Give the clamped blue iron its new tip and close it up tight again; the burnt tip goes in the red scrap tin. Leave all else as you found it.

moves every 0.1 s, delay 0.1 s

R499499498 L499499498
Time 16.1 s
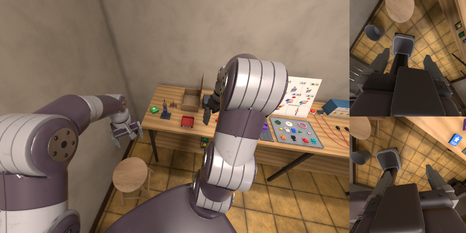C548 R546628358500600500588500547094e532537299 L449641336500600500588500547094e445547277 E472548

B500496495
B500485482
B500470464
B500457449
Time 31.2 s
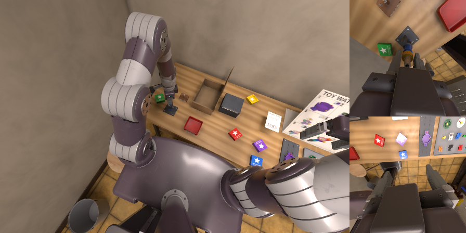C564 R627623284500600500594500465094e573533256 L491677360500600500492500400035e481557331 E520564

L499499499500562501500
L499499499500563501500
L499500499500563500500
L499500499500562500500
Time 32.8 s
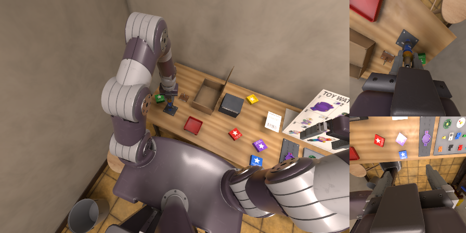C564 R627623284500600500594500465094e573533256 L491677360500600500400500495026e481557331 E520564

L498499499501440499500
L498499500501437499500
L498499500500437500500
L498499499500436499500
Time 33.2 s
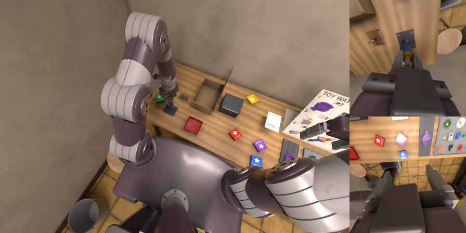C564 R626623284500600500594500465094e572533256 L491677360500600500439500421026e481557331 E520564

L498499500501436499500
L498499499501437500500
L498499499501437500500
L498499499501437500500
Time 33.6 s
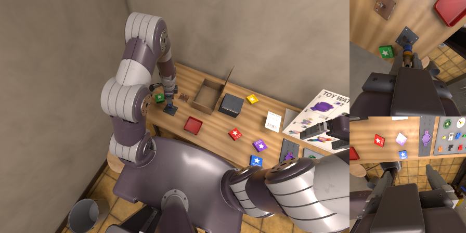C564 R627623284500600500594500465094e573533256 L491677360500600500524500403026e481557331 E520564

L498499499501436500500
L498499499501437500500
L498499499501437500500
L498499499501437500500
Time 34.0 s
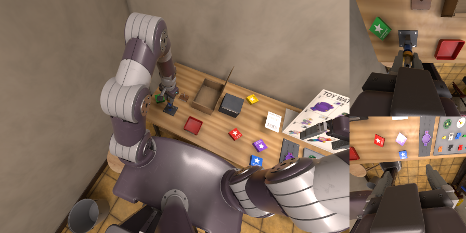C564 R627623284500600500594500465094e573533256 L491677360500600500591500459026e481557330 E520564

L498499499501437500500
L498499499500437500500
L498499499500437500500
L498499499500437500500
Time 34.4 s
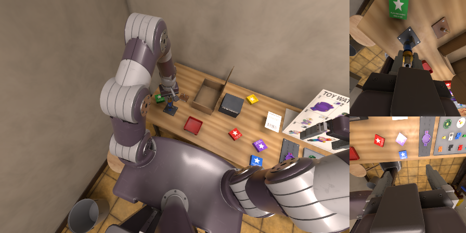C564 R627623284500600500594500465094e572533256 L491677360499600500589501545026e481557330 E520564

L498499499500437500500
L498499499501437500500
L498499499501437500500
L498499499501437500500
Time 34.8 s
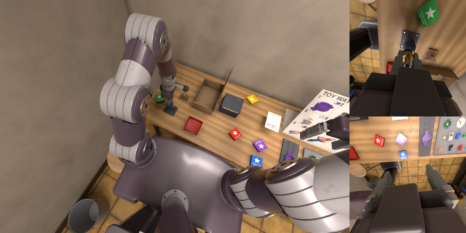C564 R627623284500600500594500465094e572533256 L491676360499600500520501598026e481557330 E520564

L498499499501437500500
Re500501500 L498499499501437500500e501498503
L498499499501437500500
L498499499501442500500
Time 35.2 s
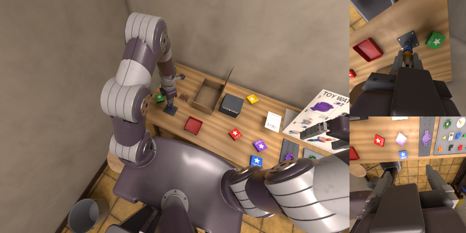C564 R627623284500600500594500465094e572533256 L491677360500600499436500577026e481557331 E520564

L498499499501462500500
L498500499501484500500
hold
hold
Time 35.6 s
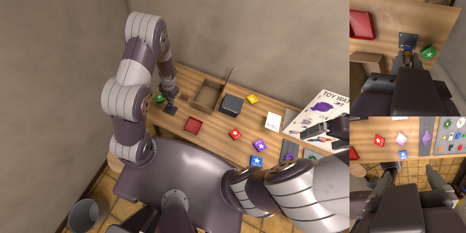C564 R627623284500600500594500465094e572533256 L491677360500600500414500551026e481556331 E520564

L498500499500500500510
L498500499500500500509
L499499500500504501500
L499499500500525501500
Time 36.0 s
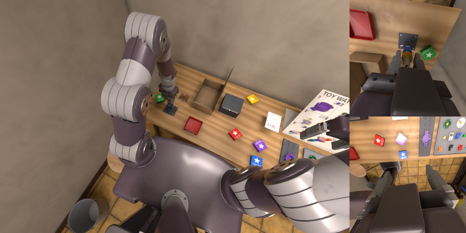C564 R627623284500600500594500465094e573533256 L491677360500600499415500552035e482557331 E520564

L500499499500548500500
L499499499500560500500
L499499499500562500500
L499499499500562500500
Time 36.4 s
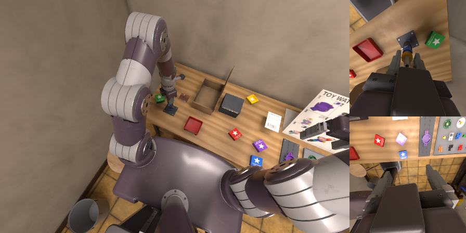C564 R627623284500600500594500465094e573533256 L491676360499600500475500597035e482557331 E520564

L500500499500563500500
L500500500500563500500
L499499500500563500500
L499499499500562500500
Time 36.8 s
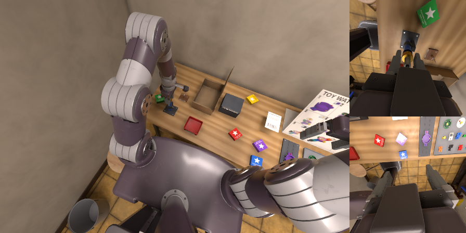C564 R627623284500600500594500465094e573533256 L491677360499600500561500579035e482557331 E520564

L499499499500562500500
L499499499500563501500
L499499499500563501500
L499500499499562501500
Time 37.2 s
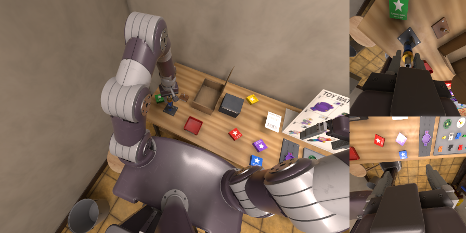C564 R627623284500600500594500465094e573533256 L491676360499600501600501502035e482556331 E520564

L499500499499562500500
L500499500500563500500
L500499499500563500500
L499499499500563500500
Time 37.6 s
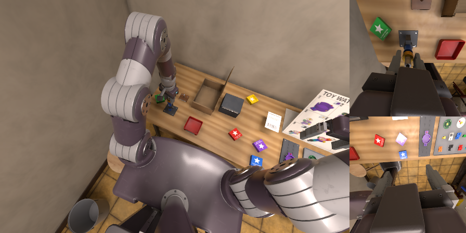C564 R627623284500600500594500465094e573533256 L491677360500600500564500423035e482556331 E520564

L499499499500562500500
L499499500500562500500
L499499499500563501500
L499499499500563501500
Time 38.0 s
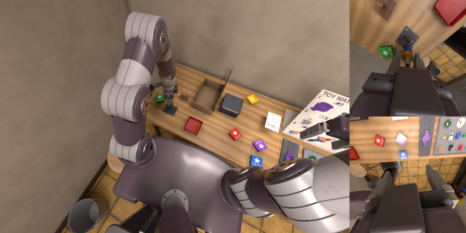C564 R627623284500600500594500465094e573533256 L491677360500600500480500402035e481556331 E520564

L499499499500563500500
L499500499500563500500
L499500499500558500500
L500499499500537500500
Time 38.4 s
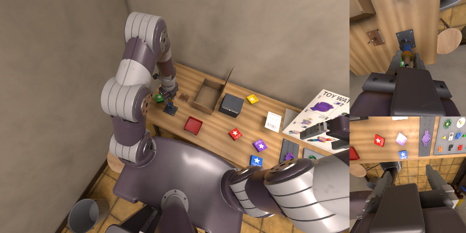C564 R627623284500600500594500465094e573533256 L491677360500600500412500453035e482557331 E520564

L500499499500515500500
hold
hold
L499499500500500500464
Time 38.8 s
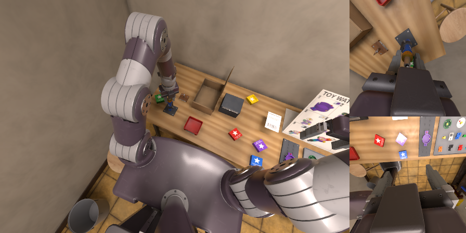C564 R627623284500600500594500465094e573533256 L491677360500600500406499466035e482557331 E520564

hold
hold
hold
L498499499500495500500
L498499499501475500500
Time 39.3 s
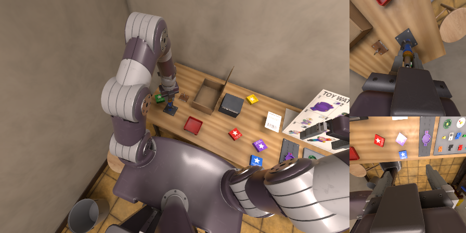C564 R627623284500600500594500465094e573533256 L491677360500600500406499465027e482557331 E520564

L499499499501452500500
L499499499500440499500
L499499499500438499500
L499499499501437499500
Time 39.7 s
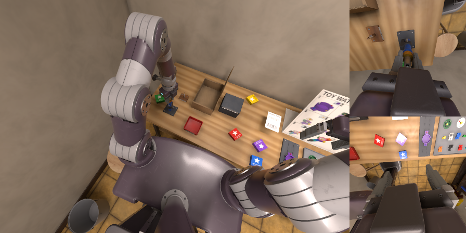C564 R627623284500600500594500465094e573533256 L491676360500600500448500414027e482557331 E520564

L499499499501437500500
L499499499501437500500
L499499500501438500500
L499499500501438500500
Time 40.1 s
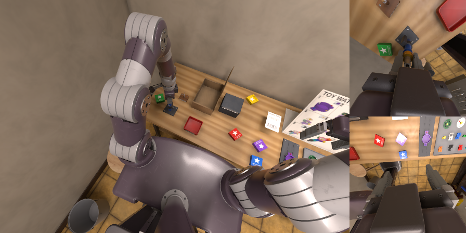C564 R627623284500600500594500465094e573533256 L491676360499600500535500406027e481557331 E520564

L499499500501437500500
L499499500501437500500
L498499500501438500500
L498499500501437500500
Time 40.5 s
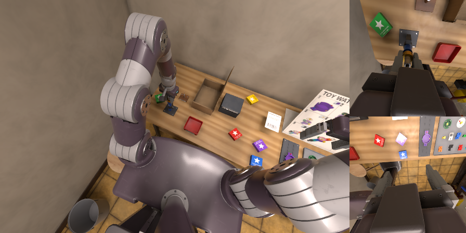C564 R627623284500600500594500465094e573533256 L491676360500600500595500469027e481557331 E520564

L498499500501437500500
L498499500501437500500
L498499500501438500500
L498499500501438500500
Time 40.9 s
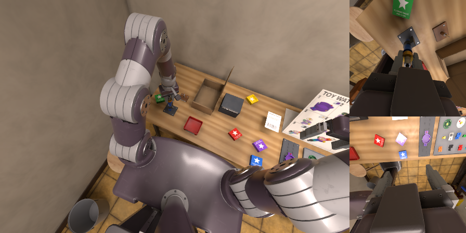C564 R627623284500600500594500465094e572533256 L491676360500600500583500555027e481557330 E520564

L498499500501437500500
L498499500501437500500
L498499500501437500500
L498499499501438500500
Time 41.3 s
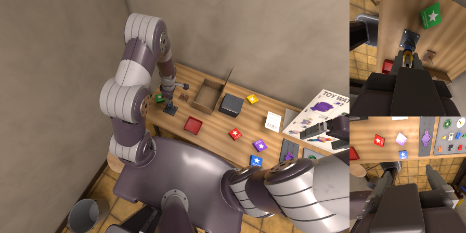C564 R627623284500600500594500465094e572533256 L491676360500600500508500600027e481557330 E520564

L498499499501438500500
L498499499501438500500
L498499499501441500500
Re500501500 L498499499500462500500e501498503
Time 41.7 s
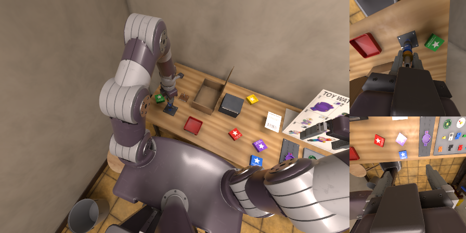C564 R627623284500600500594500465094e572533256 L491676360500600500428500570027e481557330 E520564

L498499499500485500500
hold
hold
L498499499500500500510
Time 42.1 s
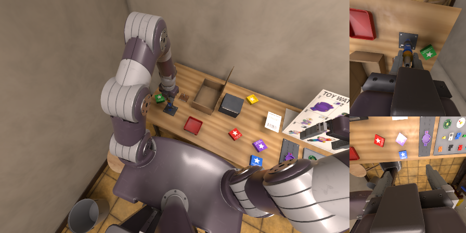C564 R627623284500600500594500465094e572533256 L491676360500600500414500551027e481556331 E520564

L498499499500500500509
hold
L499500499
L499500499500505501500
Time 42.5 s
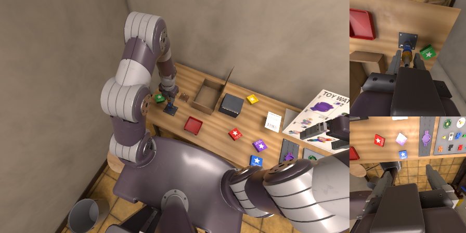C564 R627623284500600500594500465094e573533256 L491676360500600500414500551036e481556331 E520564

L499500499500525501500
L500499499500548500500
L500499499500560500500
L499499499500563500500
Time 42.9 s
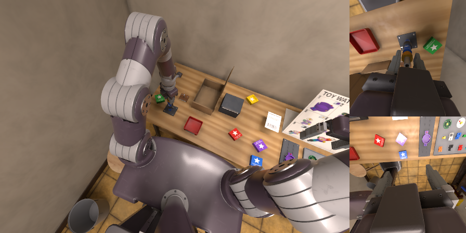C564 R627623284500600500594500465094e573533256 L491676360499600500454500589036e482556331 E520564

L499500499500563500500
L499499500500562500500
L499499500500562500500
L499499499500562500500
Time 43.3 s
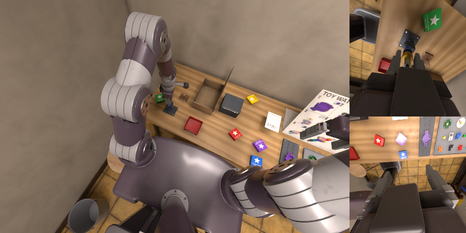C564 R627623284500600500594500465094e573533256 L491676360499600500541500591036e482556331 E520564

L499500499500563500500
L499499499500563501500
L500499499500562501500
L500499499499562500500
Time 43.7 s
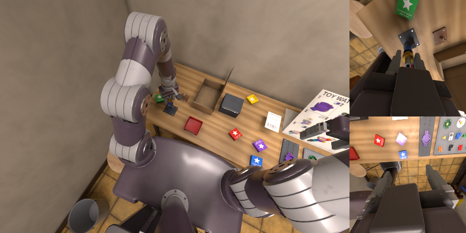C564 R627623284500600500594500465094e573533256 L491676360499600501597501524036e482556331 E520564

L499499499499563500500
L499499500500563500500
L499500500500563500500
L499500499500562501500
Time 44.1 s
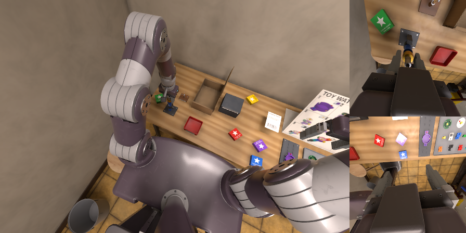C564 R627623284500600500594500465094e573533256 L491676360500600500579500439036e481556331 E520564

L499499499500563501500
L500499499500562500500
L500499499500562500500
L499499499500563500500
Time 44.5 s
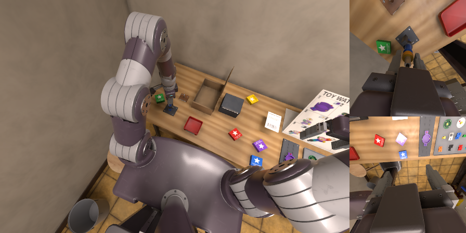C564 R627623284500600500594500465094e573533256 L491676360500600500502500400036e481556331 E520564

L499499499500563500500
L499499499500562500500
L499499499500562500500
L499499499500558500500
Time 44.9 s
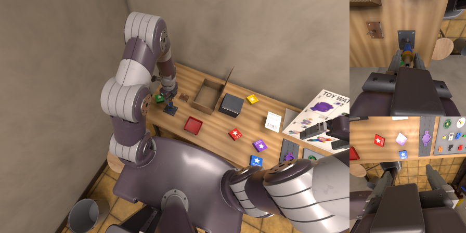C564 R627623284500600500594500465094e573533256 L491676360500600500423500436036e481556331 E520564

L499500499500538500500
L499500499500515500500
hold
hold
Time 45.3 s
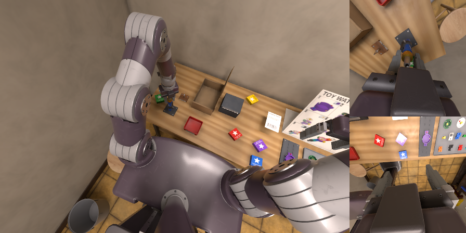C564 R627623284500600500594500465094e573533256 L491676360500600500406500466036e481557331 E520564

L499499499501499500464
hold
L500499499500500500500
hold
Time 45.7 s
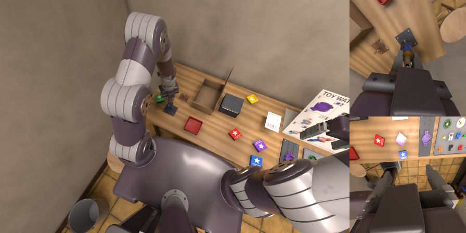C564 R627623284500600500594500465094e572533255 L491676360500600500406500465026e481556330 E520564

L499499498500496500500
L499499498500475500500
L499499498500452500500
L499499498500440500500
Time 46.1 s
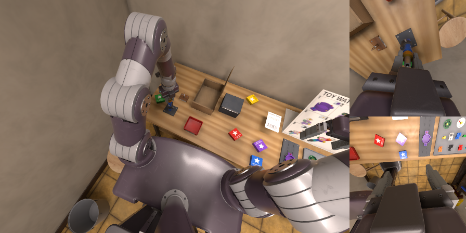C564 R627623284500600500594500465094e572533255 L491676360500600500423500437026e481556330 E520564

L499499499500437499500
L499499499500437499500
L499498499500436500500
L499498499501437500500
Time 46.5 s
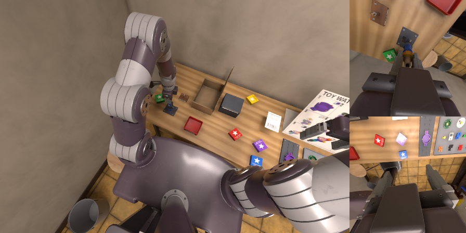C564 R627623284500600500594500465094e572533256 L491676360500600500502500400026e481556331 E520564

L499498499501437499500
L499498500501438500500
L499498500501438500500
L499498500501438500500
